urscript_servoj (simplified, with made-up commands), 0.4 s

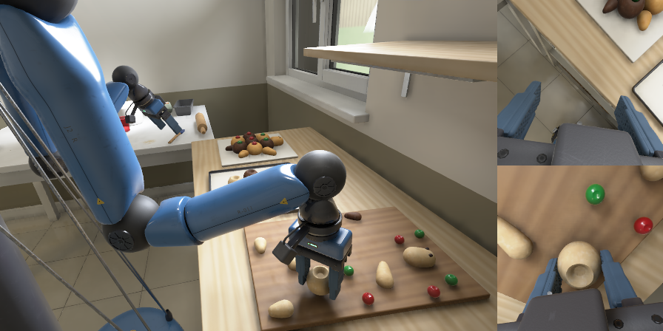R joints 46 1 110 0 -109 -56, 336 -476 41, 3 -3 -100, 17 -98 4, 50. L joints 6 -9 140 0 -100 0, 438 251 173, 52 5 -85, 10 -100 0, 94. Torso joints 680. Base. Camera 12 -675 459, 59 68 -43, 74 -67 -6
right: servoj([0.7942, 0.0239, 1.9226, -0.0007, -1.9021, -0.9702])
right: rq_move(120)
left: servoj([0.1021, -0.1523, 2.4513, 0.0035, -1.7489, -0.0030])
left: rq_move(0)
set_torso([0.680])
set_base([0.000, 0.000, 0.0000])

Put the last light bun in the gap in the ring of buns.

right: servoj([0.7069, -0.0096, 2.1024, 0.0011, -1.9724, -0.9490])
right: rq_move(121)
left: servoj([0.1031, -0.1520, 2.4507, 0.0044, -1.7488, -0.0036])
set_base([0.000, 0.000, -0.0002])
